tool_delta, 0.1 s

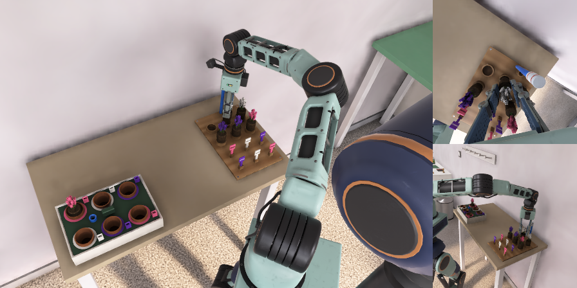R 109 928 934, 0 100 1, 22 -1 98, 33. Base. Camera 1018, 6 77 64, 100 -7 0

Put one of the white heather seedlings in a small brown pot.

R501499463500500500499 B500500500
